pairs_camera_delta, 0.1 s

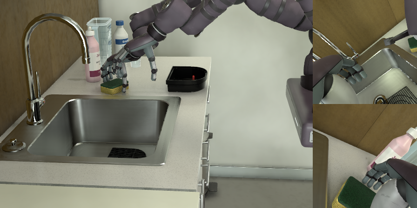R -158 -76 1929, -14 86 49, -74 -42 53, 81, tips 15 -5 140, 21 90 141, 4 90 141, -13 91 136, -27 94 121. L -62 -95 1643, -7 92 37, 98 13 -13, 92, tips 15 12 140, 21 -95 141, 4 -95 141, -12 -96 136, -27 -98 121. Camera 1486, -3 -93 -36

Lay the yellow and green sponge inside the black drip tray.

R: position x=+0 y=+1 z=+0 rotation rx=+0.1 ry=+0.0 rz=+0.0 grip=+2 thumb thumb_x=+0 thumb_y=-1 thumb_z=+0 index index_x=+0 index_y=+0 index_z=+0 middle middle_x=+0 middle_y=+0 middle_z=+0 ring ring_x=+0 ring_y=+1 ring_z=+0 little little_x=+0 little_y=+0 little_z=-1 | L: position x=-1 y=-2 z=+1 grip=+1 thumb thumb_x=+0 thumb_y=+1 thumb_z=+0 index index_x=+0 index_y=+0 index_z=+0 middle middle_x=+0 middle_y=+0 middle_z=+0 ring ring_x=+0 ring_y=-1 ring_z=+0 little little_x=+0 little_y=+1 little_z=+0
